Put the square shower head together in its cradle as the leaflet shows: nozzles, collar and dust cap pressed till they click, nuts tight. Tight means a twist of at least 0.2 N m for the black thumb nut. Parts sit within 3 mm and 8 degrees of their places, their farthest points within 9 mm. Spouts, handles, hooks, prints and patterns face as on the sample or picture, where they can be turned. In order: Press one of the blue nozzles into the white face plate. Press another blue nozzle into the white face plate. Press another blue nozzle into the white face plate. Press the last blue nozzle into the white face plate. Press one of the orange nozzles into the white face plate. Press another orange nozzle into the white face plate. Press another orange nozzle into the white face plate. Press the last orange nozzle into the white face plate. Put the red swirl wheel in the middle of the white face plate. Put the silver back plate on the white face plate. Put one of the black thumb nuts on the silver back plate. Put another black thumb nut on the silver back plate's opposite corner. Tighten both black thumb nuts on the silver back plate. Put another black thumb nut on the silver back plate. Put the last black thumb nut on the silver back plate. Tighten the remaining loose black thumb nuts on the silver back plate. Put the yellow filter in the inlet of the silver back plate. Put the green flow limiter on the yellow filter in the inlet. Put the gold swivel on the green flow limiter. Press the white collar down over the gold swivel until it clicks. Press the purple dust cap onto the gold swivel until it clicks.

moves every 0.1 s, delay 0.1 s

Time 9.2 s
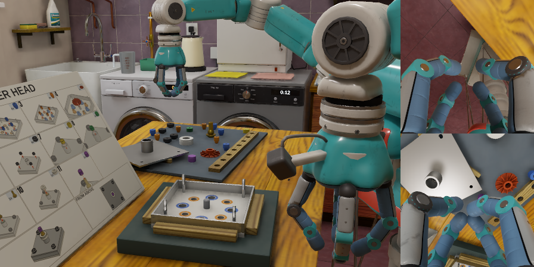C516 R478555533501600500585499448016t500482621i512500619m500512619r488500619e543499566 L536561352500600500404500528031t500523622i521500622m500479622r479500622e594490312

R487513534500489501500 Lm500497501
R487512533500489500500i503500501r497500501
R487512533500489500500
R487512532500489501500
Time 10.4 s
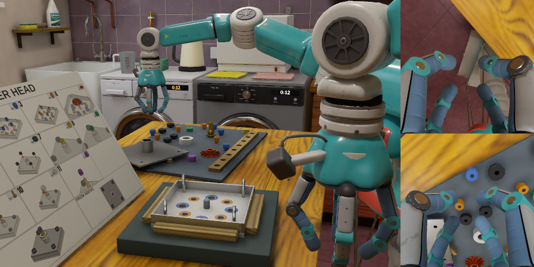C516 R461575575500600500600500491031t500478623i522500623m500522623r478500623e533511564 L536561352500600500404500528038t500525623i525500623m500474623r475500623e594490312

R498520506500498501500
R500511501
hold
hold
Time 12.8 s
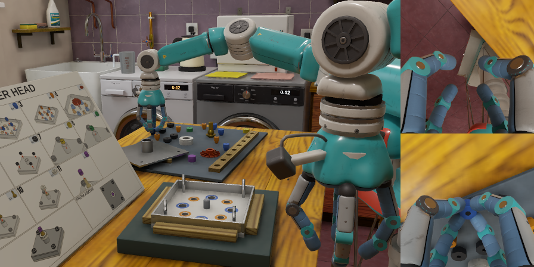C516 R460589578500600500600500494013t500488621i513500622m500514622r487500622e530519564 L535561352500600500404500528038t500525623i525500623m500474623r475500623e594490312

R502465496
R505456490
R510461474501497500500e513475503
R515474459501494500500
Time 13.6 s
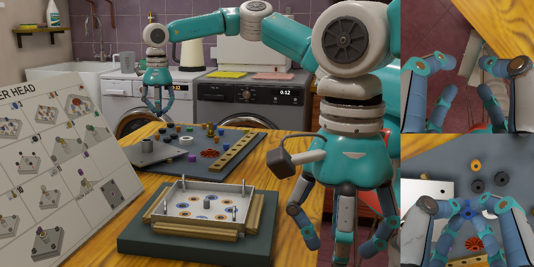C516 R469570553500600501600500504012t500488621i513500622m500514622r487500621e539506567 L536561352500600500404500528038t500525623i525500623m500474623r475500623e594490312

R519499446499494500500
R518498447499493500500e497491493
R519498447500493500500e493490489
R519498446500494500500e490491487
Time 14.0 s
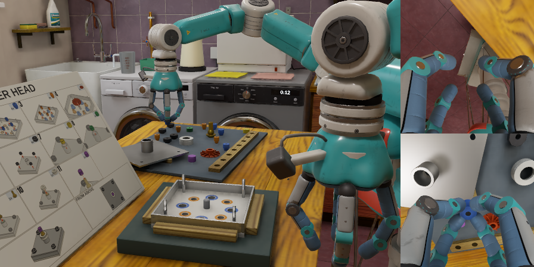C516 R476570530500600500599500514012t500488621i513500622m500514622r487500621e540504566 L536561352500600500404500528038t500525623i525500623m500474623r475500623e594490312

R519499447500494500500e488491484
R518499448500494500500
R519499447500494499500
R519499447499494499500
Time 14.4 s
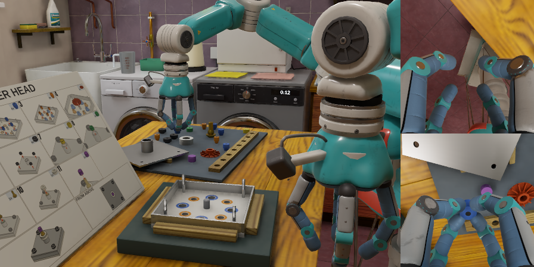C516 R484570507500600501597500523012t500488621i513500622m500514622r487500621e535499559 L536561352500600500404500528038t500525623i525500623m500474623r475500623e594490312

R519499446499494500500t500519488m500469477
R518499447500494500500e483488467
R518498446500493500500
R518498447500494500500
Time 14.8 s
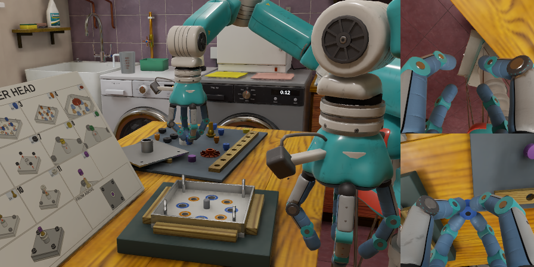C516 R492570484500600501595500532012t500488621i513500622m500514622r487500622e527495546 L535561352500600500404500528038t500525623i525500623m500474623r475500623e594490312

R519499448499494500500
R519499448499494500500
R519498447500494500500e490494454
R518498447500494500500e493494452
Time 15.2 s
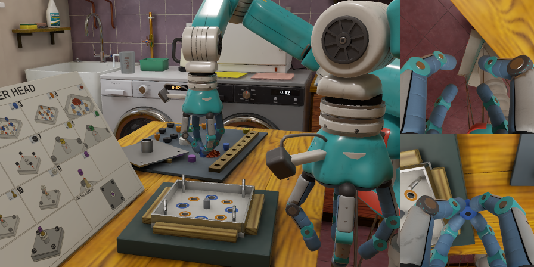C516 R500570461500600500592500540012t500488621i513500622m500514622r487500622e521493529 L536561352500600500404500528038t500525623i525500623m500474623r475500623e594490312

R518498446500493500500
R518499448499494500500
R518502450499494500500
R516506455500494501500
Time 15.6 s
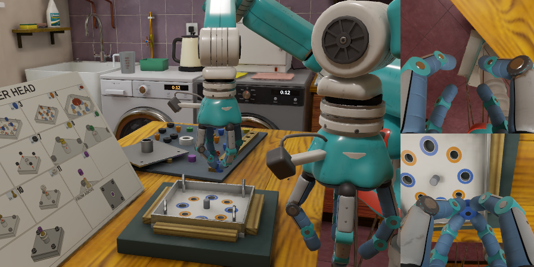C516 R508570438500600500587500549012t500488621i513500622m500514622r487500622e518491508 L535561352500600500404500528038t500525623i525500623m500474623r475500623e594490312

R510513471
R504517488
R501512497499500500500
hold
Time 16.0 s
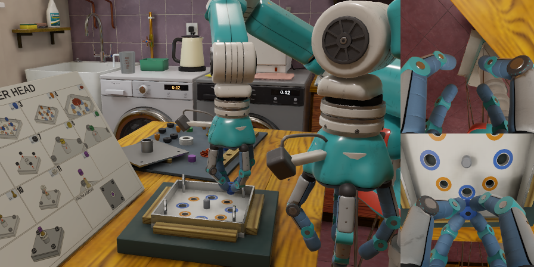C516 R512577427500600501585500552012t500488621i513500622m500514622r487500622e518495495 L535561352500600500404500528038t500525623i525500623m500474623r475500623e594490312

hold
R501498501 L501498500
R501500501
R501506500
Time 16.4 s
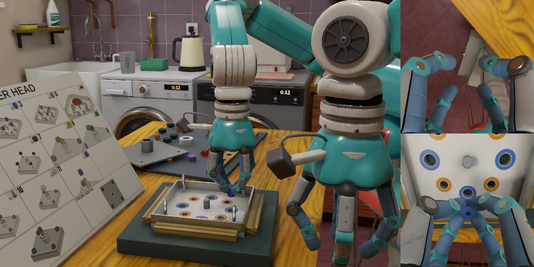C516 R512577427500600500585500552012t500488621i513500622m500514622r487500622e517496494 L536561352500600500404500528038t500525623i525500623m500474623r475500623e594490312

R501513500i470501478m500469476r528501480
R501515500
R501514501
R501513501
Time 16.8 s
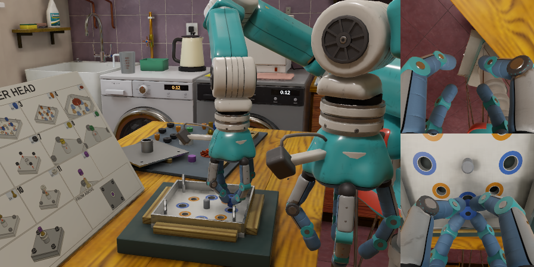C516 R512582427500600500585500552012t500488621i513500622m500514622r487500622e516498493 L535561352500600500404500528038t500525623i525500623m500474623r475500623e594490312

R501512501 L501499500
R501513502
R501516502
R501514502t500520487m500471479r529500478
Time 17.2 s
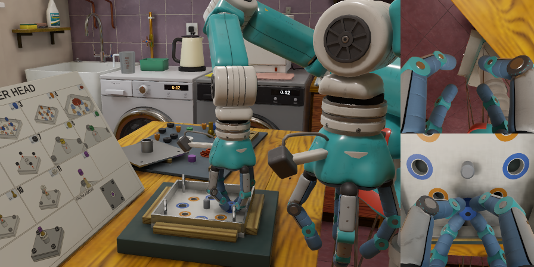C516 R512586427499600499585501552012t500488621i513500622m500514621r487500621e516500493 L536561352500600500404500528038t500525623i525500623m500474623r475500623e594490312

hold
R501512502
hold
R501511502t500515491i476500485m500477486r523500486
R501504501t500505497i491500496m500491496r509500496
R501497501t500499500i501500500m500501500r499500500
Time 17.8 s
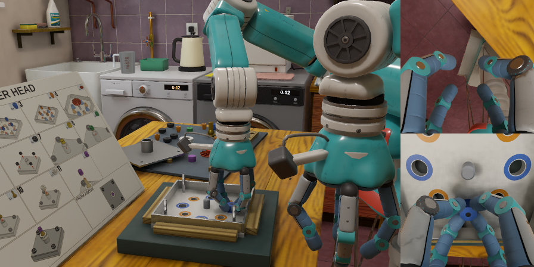C516 R512586427499600499585501552012t500488621i513500622m500514621r488500621e515500493 L536561352500600500404500528038t500525623i525500623m500474623r475500623e594490312

R500497501t500498500i502500500m500502500r498500500
Rt500497500i503500500m500503500r498500500
R501498500r498500500
Rr499500499
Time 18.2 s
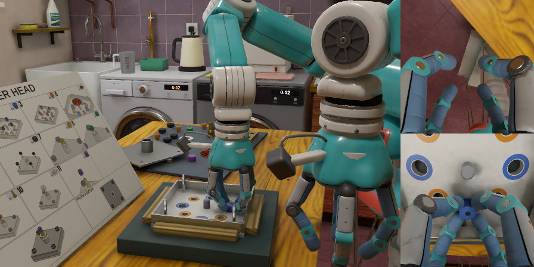C516 R512586427500600500585500552018t500485622i515500622m500517622r485500622e516500493 L536561352500600500404500528038t500525623i525500623m500474623r475500623e594490312

R501496500m500499500
R501489500t500498500i502500500m500501500r498500500
R501480502t500495501i504500501m500503501r495500502
R501471509500499500500t500495501i505500501m500504501e506483513
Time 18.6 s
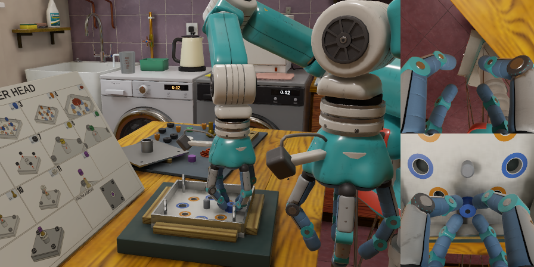C516 R512584427500600500585500552020t500484622i517500622m500517622r483500621e516499493 L535561352500600500404500528038t500525623i525500623m500474623r475500623e594490312

R502466519500498500500t500496501m500504501r496500501e507480523
R502474534500496500500e505484536
R502487547500493500500e503491547
R502496553500492500500e504495551
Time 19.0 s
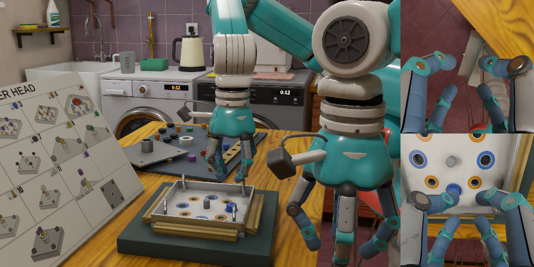C516 R512572435500600500583501555029t500479623i522500623m500521623r479500623e518492503 L536561352500600500404500528038t500525623i525500623m500474623r475500623e594490312

R502499554500493500500e506499551
R502500554501493499500e509501551
R502500553501493499500
R502500553500493500500
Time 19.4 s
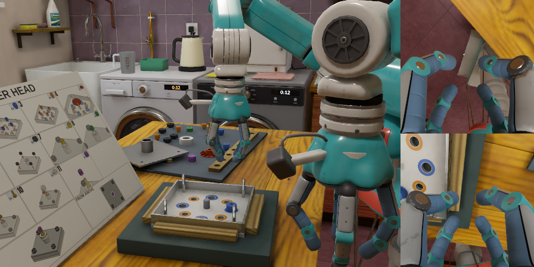C516 R513571458500600500577500564030t500479623i522500623m500522623r478500623e521491526 L536561352500600500404500528038t500525623i525500623m500474623r475500623e594490312

R502500553500493500500
R502499553501493500500
R502499553501493500500e529509548
R502500552500493500500
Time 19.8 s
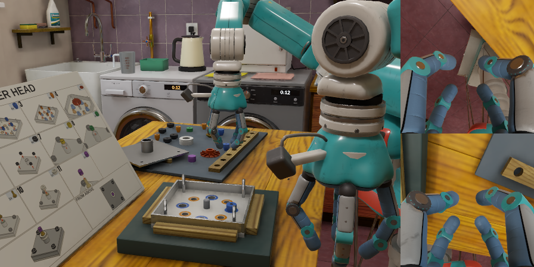C516 R513571481500600500570500572030t500479623i522500623m500522623r478500623e529495549 L536561352500600500404500528038t500525623i525500623m500474623r475500623e594490312

R502499552500492500500
R502499554501492500500
R502500553501493500500
R502500552500493500500
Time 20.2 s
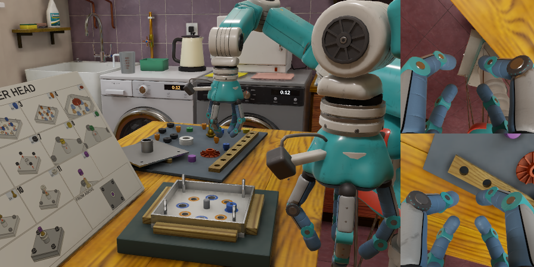C516 R513572504500600500561500579030t500479623i522500623m500522623r478500623e545501568 L536561352500600500404500528038t500525623i525500623m500474623r475500623e594490312

R502499553500493500500
R502499553501493500500t500499500
R502499553501493500500
R501499553500493500500
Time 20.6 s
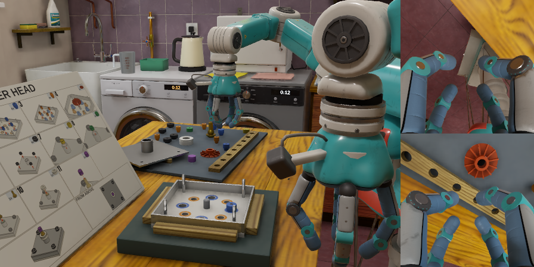C516 R514572527500600500553500585030t500478623i522500623m500522623r478500623e563511581 L536561352500600500404500528038t500525623i525500623m500474623r475500623e594490312

R501500553500492500500e533520510
R501500552501492500500
R501499552501493500500
R502500553501493500500
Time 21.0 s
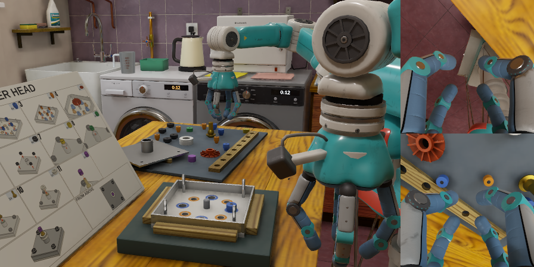C516 R514572550500600500543500590031t500478623i522500623m500522623r478500623e578519586 L536561352500600500404500528038t500525623i525500623m500474623r475500623e594490312

R502502551500493501500
R501512544500493500500e513508501
R500522535500495500500
R500524519500497500500
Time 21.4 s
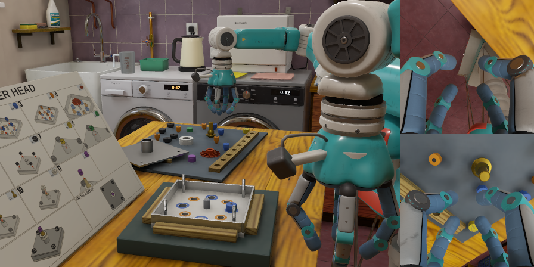C516 R515575572500600500534500594031t500478623i522500623m500522623r478500623e586523586 L536561352500600500404500528038t500525623i525500623m500474623r475500623e594490312

R501520507
R500511501
hold
hold
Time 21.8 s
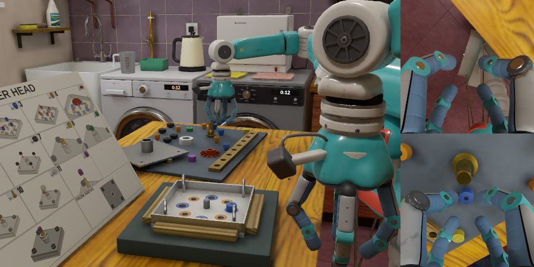C516 R515583577500600500531500595031t500478623i522500623m500522623r478500623e587523586 L536561352500600500404500528038t500525623i525500623m500474623r475500623e594490312

hold
R500505499
R500512499t500503500i496500500m500497500r503500500
R500515499t500509500i495500500m500496500r504500500
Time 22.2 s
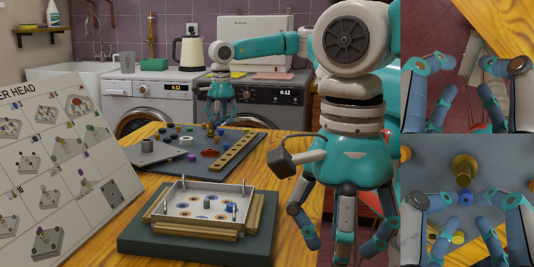C516 R515584577500600500532500595031t500478623i522500623m500522623r478500623e587523586 L536561352500600500404500528038t500525623i525500623m500474623r475500623e594490312

R501512499t500504500i495500500m500496500
R501507499t500504500i495500500m500496500r504500500
Rt500503500i495500500m500496500r504500500
Rm500496500r504500500
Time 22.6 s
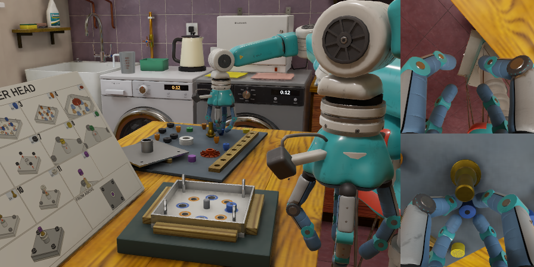C516 R515590577500600500532500595021t500483623i517500623m500518623r482500623e586522586 L536561352500600500404500528038t500525623i525500623m500474623r475500623e594490312

Rt500502499i496500498m500497499r503500499
Rt500510495i484500491m500484492r515500492
R500497501t500518488i473500481m500473482r526500482
R500490501t500521485i469500476m500469477r531500477
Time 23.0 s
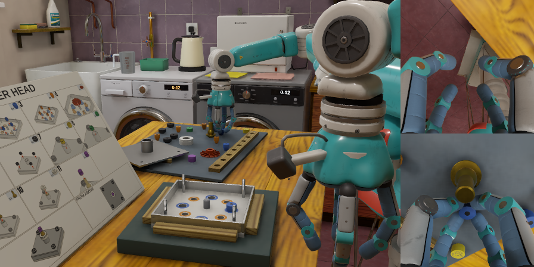C516 R515590576500600500532500595015t500486622i513500623m500515623r485500622e586522586 L536561352500600500404500528038t500525623i525500623m500474623r475500623e594490312

R501480500t500520486i470500478r530500478e505506501
R501467497t500519487i471500478
R500460492501501501500
R499463477501503500500i472500479
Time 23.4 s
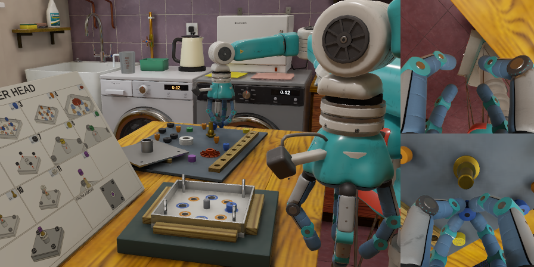C516 R515582576500600500532500595012t500488621i511500622m500514622r486500622e587524587 L536561352500600500404500528038t500525623i525500623m500474623r475500623e594490312

R498471462500506500500
R497484453500508500500
R496494449500508500500
R496499447499508500500
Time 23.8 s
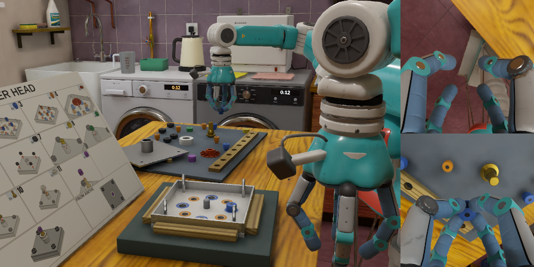C516 R514570562499600501539500592012t500488621i512500622m500514622r486500622e583520586 L536561352500600500404500528038t500525623i525500623m500474623r475500623e594490312

R496499447499508500500
R496499447500508500500
R496499447500508500500
R496499447499508500500
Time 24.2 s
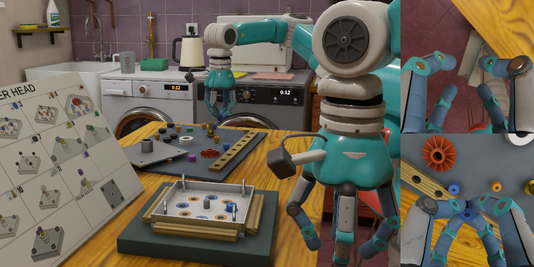C516 R512570539499600501549500587012t500488621i512500622m500514622r486500622e570514583 L536561352500600500404500528038t500525623i525500623m500474623r475500623e594490312

R496498448499508500500e460479479
R497498447500508500500
R496498447500508500500
R496499447499509500500
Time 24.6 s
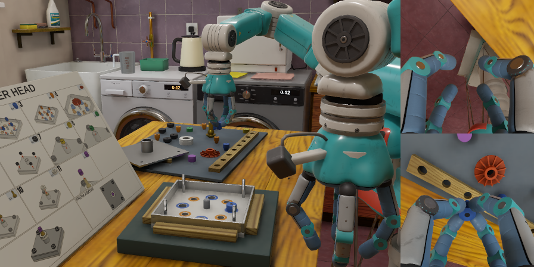C516 R510570516500600501559500581012t500488621i512500622m500514622r486500622e552505574 L536561352500600500404500528038t500525623i525500623m500474623r475500623e594490312

R495498448499509500500e463481462
R496498448499508500500e465482457
R496498448500508501500t500518488m499470476e468485455
R496499447500508500500e470488453
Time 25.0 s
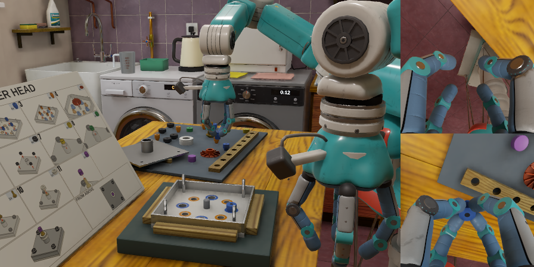C516 R508570493500600500568500573012t500488621i512500622m500514622r486500622e535497557 L536561352500600500404500528038t500525623i525500623m500474623r475500623e594490312

R496498448499508500500e475491452
R496498447499508500500m499470477e478493451
R496498447500507501500e481495449
R496499447500507501500e485497449
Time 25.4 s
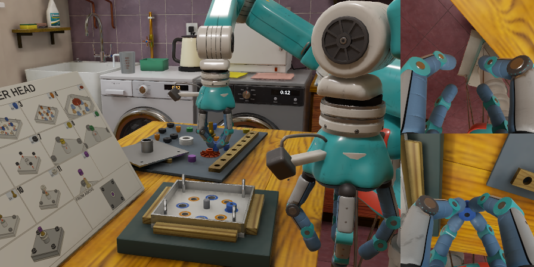C516 R506570469500600500577500564012t500488621i512500622m500514622r486500622e524492536 L536561352500600500404500528038t500525623i525500623m500474623r475500623e594490312

R496500448499508500500
R497505453499508500500
R497512461500506500500i472501480m499470477r530501477
R498517475500503500500m499470477
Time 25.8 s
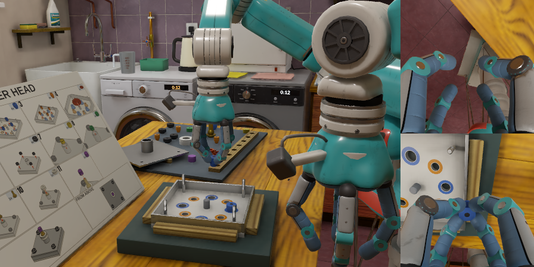C516 R504571447500600500584500555012t500488621i512500622m500514622r486500622e518493515 L536561352500600500404500528038t500525623i525500623m500474623r475500623e594490312

R500518490i472501480m499470477
R500511499i472501480m499470477
Ri472501480m499470477
Ri472501480m498470477
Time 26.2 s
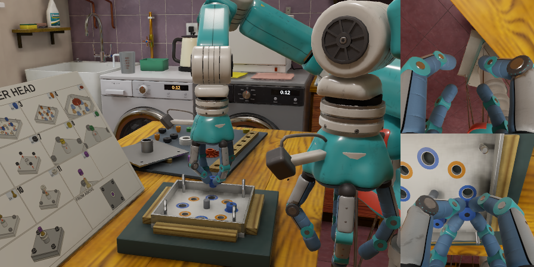C516 R504578441500600500585499553012t500488621i512500622m500514622r486500622e515496507 L535561352500600500404500528038t500525623i525500623m500474623r475500623e594490312

Ri472501480m498470477
Ri472501480m498470477
Ri472501480m498470477
R501502500i472501480m498470477
R499509501i472501480m498470477
R499513502i472501480m498470477
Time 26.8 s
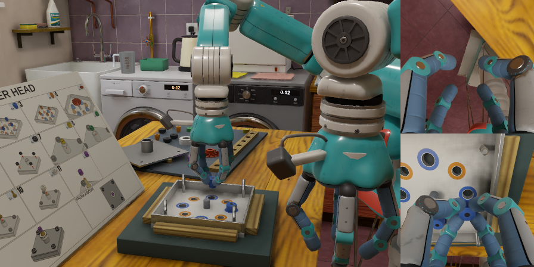C516 R504579441500600500585500553012t500488621i512500622m500514622r486500621e515497507 L536561352500600500404500528038t500525623i525500623m500474623r475500623e594490312

R500513501i472501480m498470477
R501511501i472501480m498470477
R501511501t499518489i472501480m498470477
R501513501500501500500i472501480m498470477r530501478
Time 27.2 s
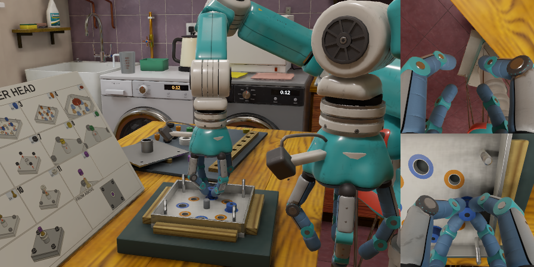C516 R503584441500600500585500553012t500488621i512500622m500514622r486500621e514499506 L536561352500600500404500528038t500525623i525500623m500474623r475500623e594490312

R501516502i472501480m498470477r530501478
R501516502t500519487i471500478m500471479r529500479
R501513502
hold
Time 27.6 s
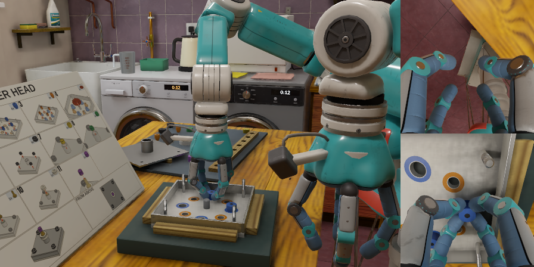C516 R503586441499600499585501552012t500488621i512500621m500514621r486500621e513500506 L536561352500600500404500528038t500525623i525500623m500474623r475500623e594490312

hold
R501504501t500510494i484500490m500484491r516500491
R500497501t500499500i499500500m500499500r501500500
R500496500t500499500i501500500m500501500r499500500
Rt500498500i502500500m500502500r498500500
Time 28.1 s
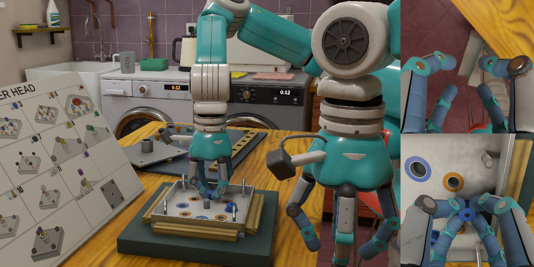C516 R503586441500600500585500552015t500487621i513500622m500515622r485500622e514500506 L535561352500600500404500528038t500525623i525500623m500474623r475500623e594490312

Rt500498499i502500499m500502499r498500499
hold
R501497500t500499500
R501489500i501500500r501500500e503493500
R501480502t500497501i505500501m500502501r498500501e506487504
